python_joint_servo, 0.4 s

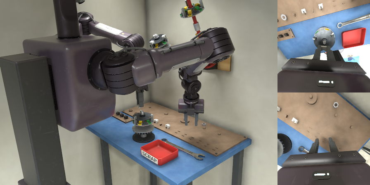R joints 103 30 -125 93 -48 2 -60, 561 -124 934, 22 14 -97, 54 -84 0, 33. L joints 114 24 -113 111 -70 15 -29, 421 65 1028, 1 0 -100, -42 -91 0, 18. Torso joints 790. Base. Camera -411 -786 1472, 66 68 -31, 70 -71 -5
right.servo_j([1.800, 0.527, -2.178, 1.617, -0.840, 0.040, -1.043])
right.gripper.move(0.033)
left.servo_j([1.987, 0.413, -1.964, 1.944, -1.229, 0.264, -0.501])
left.gripper.move(0.018)
torso.move(0.790)
base.move(0.000, 0.000, 0.000)

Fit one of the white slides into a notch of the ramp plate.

right.servo_j([1.798, 0.526, -2.179, 1.615, -0.838, 0.039, -1.043])
left.servo_j([1.921, 0.434, -1.950, 2.043, -1.226, 0.174, -0.114])
left.gripper.move(0.000)
torso.move(0.791)
